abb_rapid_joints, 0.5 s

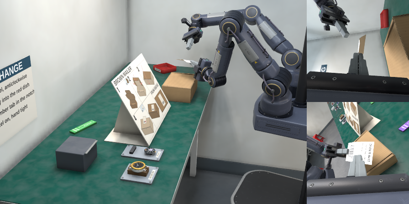R joints 1 50 11 53 33 83 118, 591 -22 224, -15 87 -48, 85 -14 -51, 0. L joints -2 37 -7 129 -39 -76 71, 522 81 171, 82 -56 11, 23 15 -96, 0. Torso joints 431. Base. Camera -224 1899 766, 44 -81 -39, -88 -48 0
T_ROB_R: MoveAbsJ [0.9,50.5,11.1,53.1,33.2,83.5,118.4], vmax, fine, tool0;
T_ROB_R: g_MoveTo 0.0;
T_ROB_L: MoveAbsJ [-2.3,36.5,-6.5,129.4,-39.3,-75.9,71.0], vmax, fine, tool0;
T_ROB_L: g_MoveTo 0.0;
Set_torso [431.2];
Set_base [0.0,0.0,0.0];

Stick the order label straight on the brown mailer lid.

T_ROB_R: MoveAbsJ [-6.3,46.2,7.0,59.0,26.6,69.5,117.7], vmax, fine, tool0;
T_ROB_L: MoveAbsJ [-10.3,39.6,1.3,133.7,-3.0,-80.7,62.7], vmax, fine, tool0;
Set_base [0.1,0.0,0.0];
